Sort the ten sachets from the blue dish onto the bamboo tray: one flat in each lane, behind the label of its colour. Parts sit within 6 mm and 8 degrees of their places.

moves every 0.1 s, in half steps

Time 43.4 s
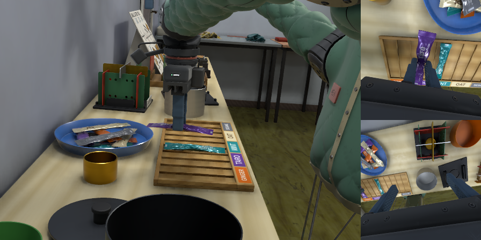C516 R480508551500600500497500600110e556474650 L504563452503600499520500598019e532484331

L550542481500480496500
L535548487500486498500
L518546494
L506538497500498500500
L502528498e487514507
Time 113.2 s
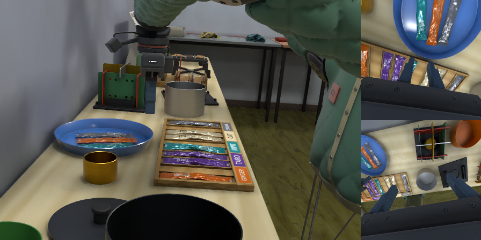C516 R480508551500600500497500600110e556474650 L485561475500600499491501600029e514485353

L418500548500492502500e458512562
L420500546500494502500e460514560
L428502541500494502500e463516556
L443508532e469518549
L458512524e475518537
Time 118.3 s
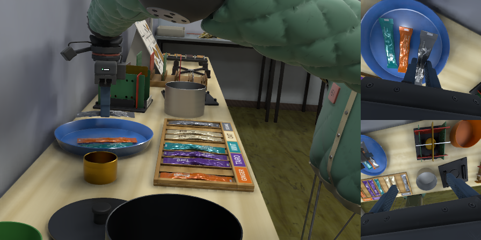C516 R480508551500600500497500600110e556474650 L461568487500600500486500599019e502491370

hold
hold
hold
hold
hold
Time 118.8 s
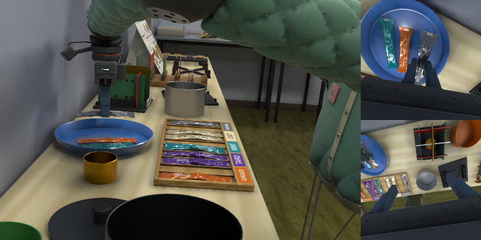C516 R480508551500600500497500600110e556474650 L461568487500600500486500599019e502491370

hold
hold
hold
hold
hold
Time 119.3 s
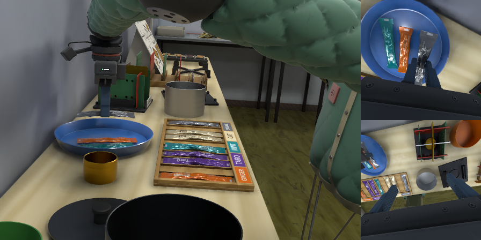C516 R480508551500600500497500600110e556474650 L461568487500600500486500599019e502491370

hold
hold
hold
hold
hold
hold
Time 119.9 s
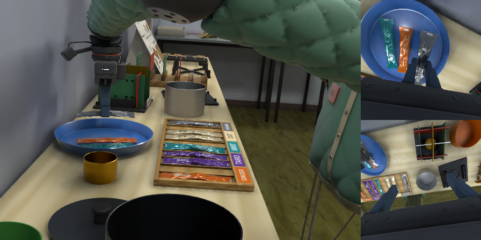C516 R480508551500600500497500600110e556474650 L461568487500600500486500599019e502491370

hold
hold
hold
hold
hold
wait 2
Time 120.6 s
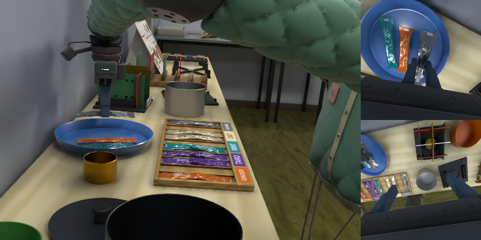C516 R480508551500600500497500600110e556474650 L461568487500600500486500599019e502491370

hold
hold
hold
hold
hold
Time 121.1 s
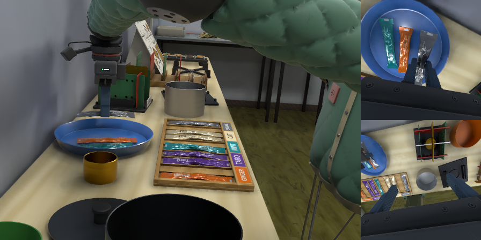C516 R480508551500600500497500600110e556474650 L461568487500600500486500599019e502491370

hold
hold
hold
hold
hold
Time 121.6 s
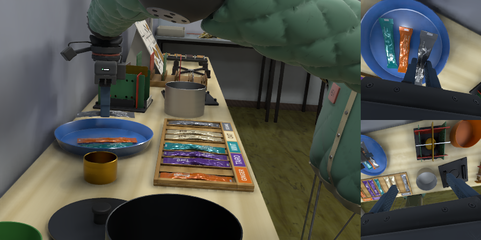C516 R480508551500600500497500600110e556474650 L461568487500600500486500599019e502491370

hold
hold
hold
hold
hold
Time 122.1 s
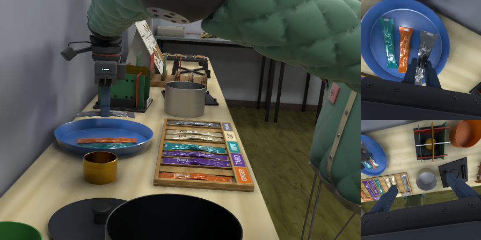C516 R480508551500600500497500600110e556474650 L461568487500600500486500599019e502491370

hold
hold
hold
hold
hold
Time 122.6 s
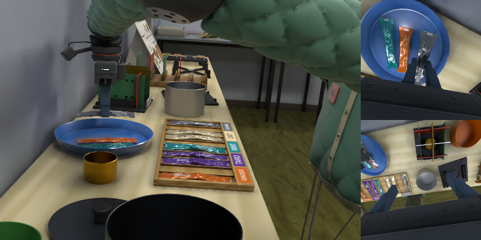C516 R480508551500600500497500600110e556474650 L461568487500600500486500599019e502491370

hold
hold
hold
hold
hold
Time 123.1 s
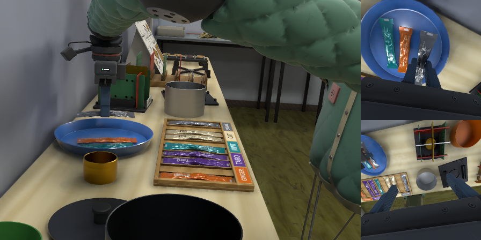C516 R480508551500600500497500600110e556474650 L461568487500600500486500599019e502491370

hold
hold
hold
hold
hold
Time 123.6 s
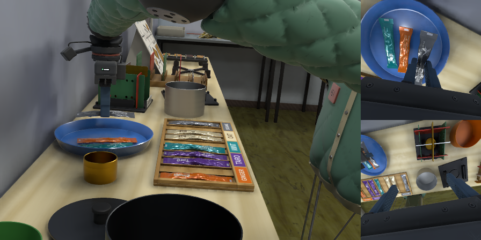C516 R480508551500600500497500600110e556474650 L461568487500600500486500599019e502491370

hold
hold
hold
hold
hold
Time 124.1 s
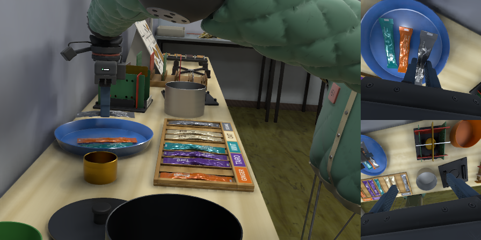C516 R480508551500600500497500600110e556474650 L461568487500600500486500599019e502491370

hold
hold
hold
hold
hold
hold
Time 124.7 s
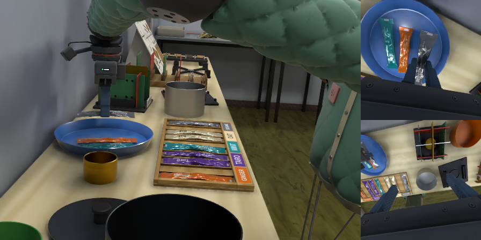C516 R480508551500600500497500600110e556474650 L461568487500600500486500599019e502491370

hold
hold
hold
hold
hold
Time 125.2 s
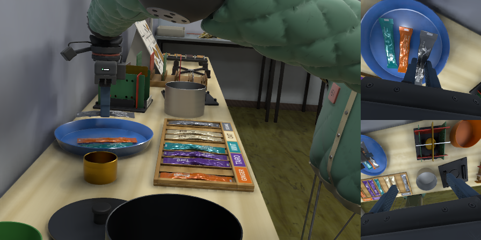C516 R480508551500600500497500600110e556474650 L461568487500600500486500599019e502491370

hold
L504478500
L512460503
L543460512500504500500
L579472525500506500500e501482512
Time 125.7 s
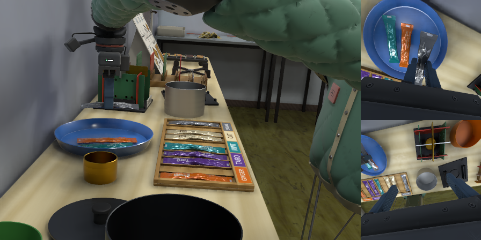C516 R480508551500600500497500600110e556474650 L463564488500600500486500599019e503488370

L596484533500508502500e500482518
L604490536500508502500e496484522
L604496536500510500500e493490527
L606498536500510500500e491490533
L602506534500508500500e489494535
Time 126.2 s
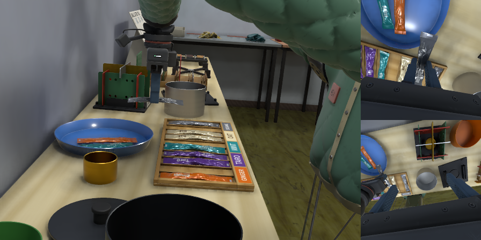C516 R480508551500600500497500600110e556474650 L492561499498600500495500600019e504482376

L600510535502508500500e488496539
L585522530500508500500e482506540
L571532523500508500500e482510540
L554544517e479522534
L535548509500504498500e480528524
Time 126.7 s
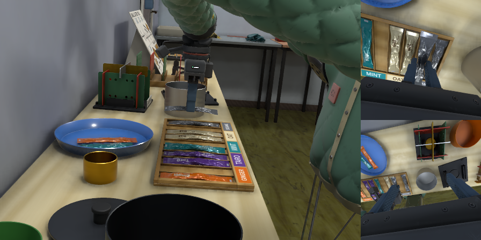C516 R480508551500600500497500600110e556474649 L513569506498600500501500600019e500481386

L516544504e482532518
L506538499e485530509
L502528498e488522505
L504518498
L502508500
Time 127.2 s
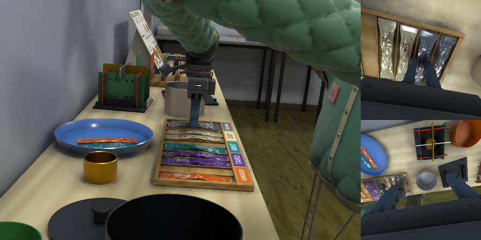C516 R480508551500600500497500600110e556473649 L515578507499600500503500600019e498486388

hold
hold
hold
hold
hold
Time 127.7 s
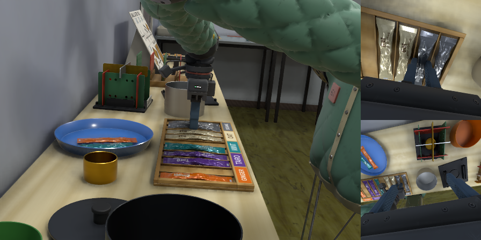C516 R480508551500600500497500600110e556473650 L514579507499600500503500600019e498486389

hold
hold
hold
hold
hold
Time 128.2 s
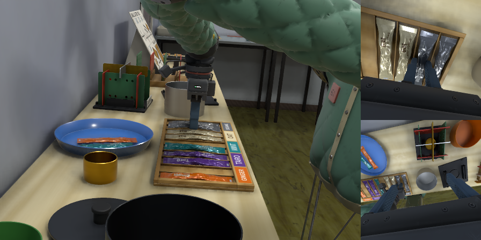C516 R480508551500600500497500600110e556473649 L514579507499600500503500600019e498486389

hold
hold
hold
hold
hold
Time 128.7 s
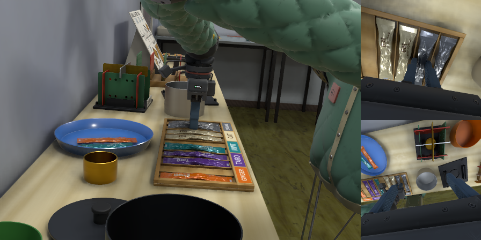C516 R480508551500600500497500600110e556473649 L514579507499600500503500600019e498486389

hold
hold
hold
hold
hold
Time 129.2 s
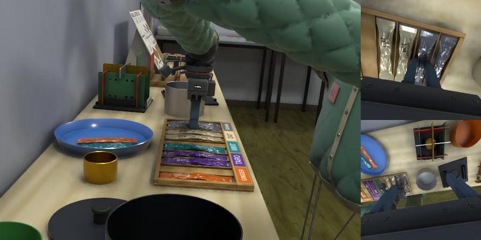C516 R480508551500600500497500600110e556473649 L514579507499600500503500600019e498486389

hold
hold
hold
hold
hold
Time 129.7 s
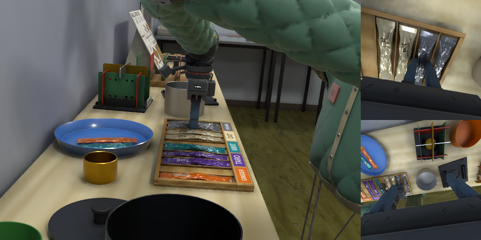C516 R480508551500600500497500600110e556473649 L514579507499600500503500600019e498486389

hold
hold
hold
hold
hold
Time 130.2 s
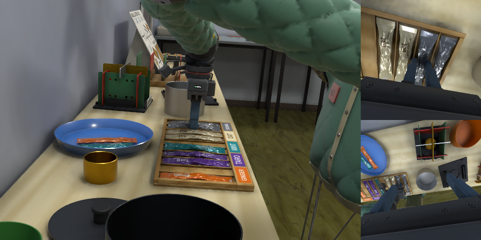C516 R480508551500600500497500600110e556473649 L514579507499600500503500600019e498486389

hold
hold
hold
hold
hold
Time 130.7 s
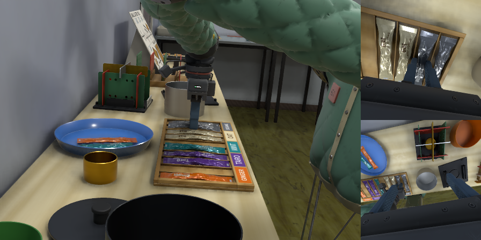C516 R480508551500600500497500600110e556473649 L514579507499600500503500600019e498486389

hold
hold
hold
L504498498502500502510
hold
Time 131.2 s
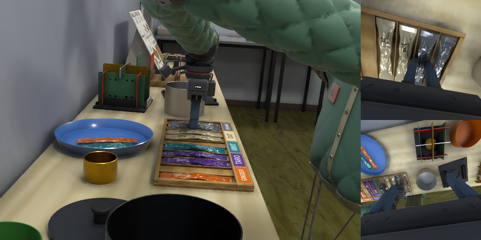C516 R480508551500600500497500600110e556473649 L515579507498600500503500600019e498486388

L502496498500500500500
hold
hold
hold
L502488498
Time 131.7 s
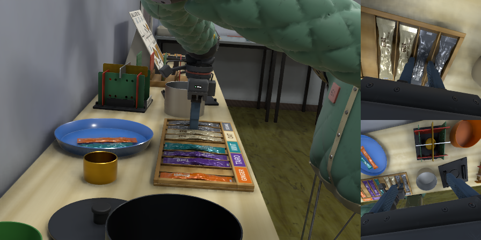C516 R480508551500600500497500600110e556473649 L515579507498600500503500600029e498486388

L502468498
L491446493500498500500
L472428483500494500500e519476470
L451430467500490500500e524480454
L429446455500488500500e521496446
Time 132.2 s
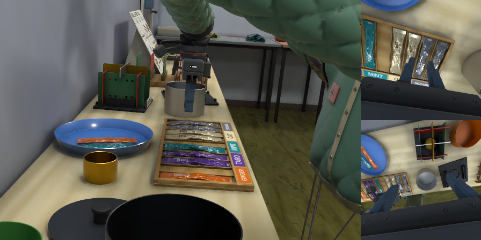C516 R480508551500600500497500600110e556473649 L510567505498600500500500600029e502480381

L414468446500488498500e517512444
L406484445500488500500e513518447
L406492445500488500500e508524457
L408496445500488500500e506524461
L412500446500488500500e505524469
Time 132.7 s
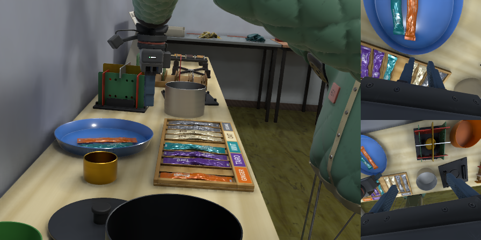C516 R480508551500600500497500600110e556474650 L483561489500600500487500599029e507483367

L419504450498488500500
L432508456498490500500
L451512467500494502500
L470510479
L487504491
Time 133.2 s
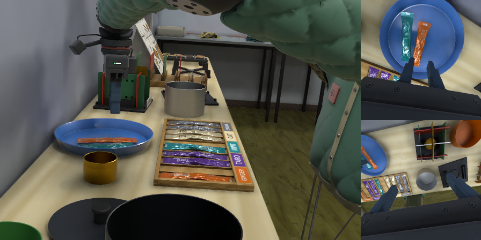C516 R480508551500600500497500600110e556474650 L467564479500600500480500598029e508488361

hold
hold
hold
hold
L496514496500500500504
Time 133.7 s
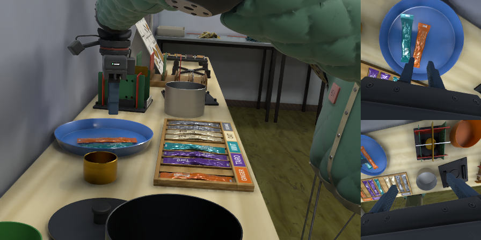C516 R480508551500600500497500600110e556474650 L466564479499600500480500598029e508488361

L487532495
L488544497e485528509
L492546499502500500500e485526511
L498542498
L502536498
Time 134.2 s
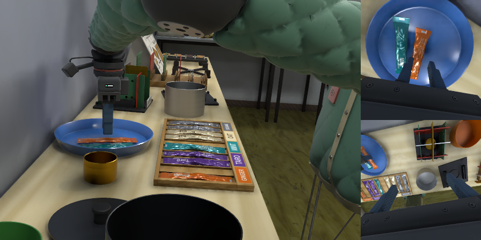C516 R480508551500600500497500600110e556474650 L464576479500600500480500598033e505494362

L502526498
L502516498
L500508502
L501502506
L501498510
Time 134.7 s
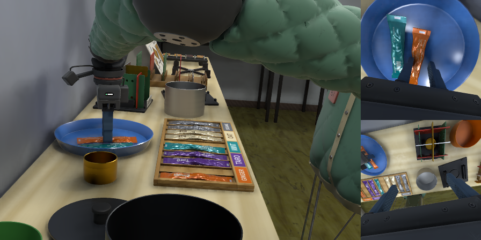C516 R480508551500600500497500600110e556474650 L463580479500600500480500598033e504496363

L499496510
L501494506
L502492500
L503492490
L504494484
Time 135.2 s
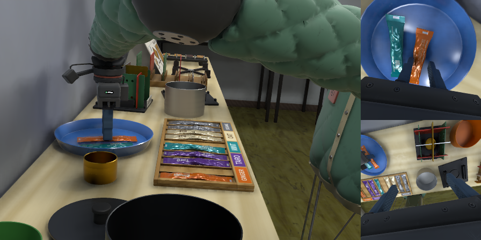C516 R480508551500600500497500600110e556474650 L463579480500600500480500598033e504496363

L505502485
L503508494
L502508498
hold
L502498498
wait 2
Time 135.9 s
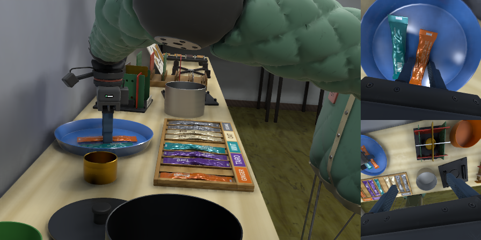C516 R480508551500600500497500600110e556474650 L464581478500600500480500598033e504497362

L502498498500500500485
hold
hold
hold
hold
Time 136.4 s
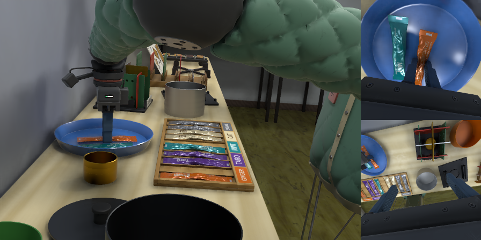C516 R480508551500600500497500600110e556474650 L464581478500600500480500598018e504497362

hold
L502490500
L502480500
L502468498e501488506
L502456498e503482506
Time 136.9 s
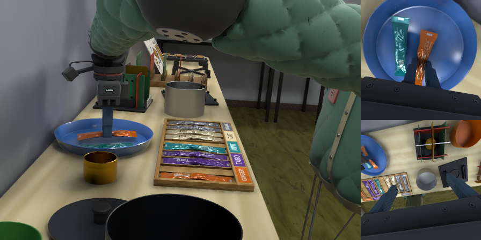C516 R480508551500600500497500600110e556474650 L464576478500600500480500598018e505495362

L502450498e503484506
L502454498e503488506
L502466498
hold
hold
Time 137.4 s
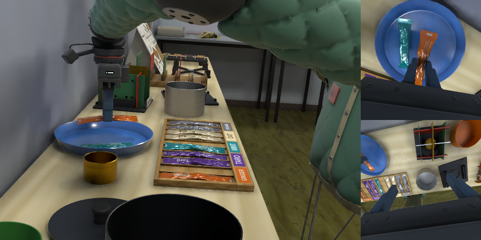C516 R480508551500600500497500600110e556474650 L464568478500600500480500598018e507490361

hold
hold
L504478498
L509460493
L534460475500504500500
L560472454500506500500
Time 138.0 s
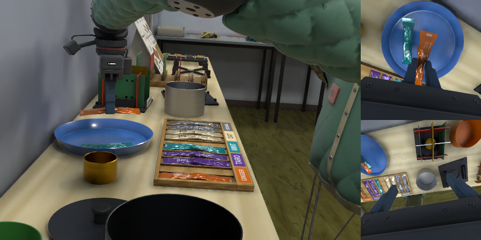C516 R480508551500600500497500600110e556474650 L465564477500600500480500598018e509488358

L577484438500508502500e540496438
L580490434500510502500e544500434
L582496434500510502500e546504435
L582498434500510502500
L582498434500510502500
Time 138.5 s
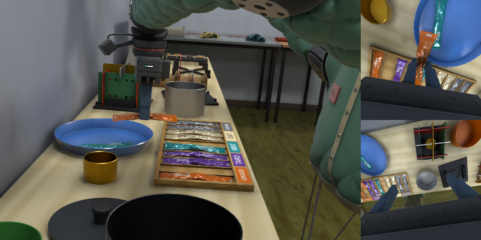C516 R480508551500600500497500600110e556474650 L488561459497600500490499599018e523487339

L582500434498510500500
L580508436498510500500e553516441
L575516441500510500500e553518445
L563526450500508500500
L552534459500506500500
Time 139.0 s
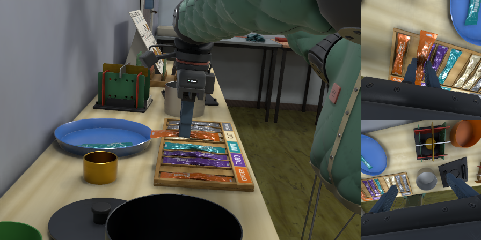C516 R480508551500600500497500600110e556474650 L506564444496600500498499600018e539492322

L535542470500506500500
L522546482
L511544493
L504534498e488514505
L502524500
